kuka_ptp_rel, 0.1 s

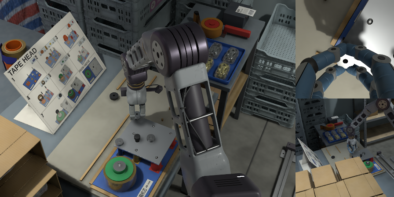R joints 39 28 111 0 41 -162, 703 -322 115, 0 0 -100, -54 84 0, 0, tips 20 -1 145, 18 5 145, -18 9 146, -18 -6 147. Torso joints 334. Base. Camera 232 489 1169, 32 -61 -72, -89 -46 0

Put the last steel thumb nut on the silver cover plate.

PTP_REL {A1 -0.01, A2 0.21, A3 0.07, A4 0.00, A5 -0.28, A6 0.01}
